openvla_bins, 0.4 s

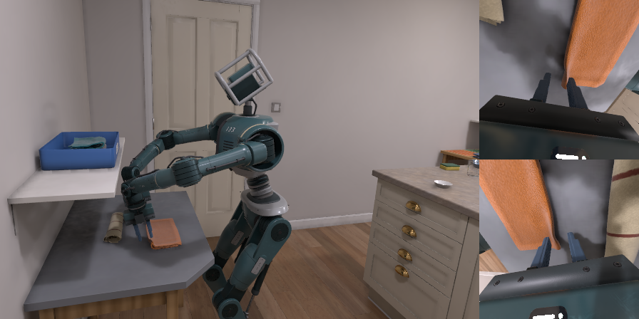R -435 256 1468, 16 95 28, -93 24 -27, 33. L -372 302 1293, 16 94 30, 93 -24 26, 33. Base. Camera 1426, 4 -97 -24

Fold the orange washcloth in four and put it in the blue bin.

127 123 123 122 105 129 84 139 120 134 127 104 132 83 128 128 128
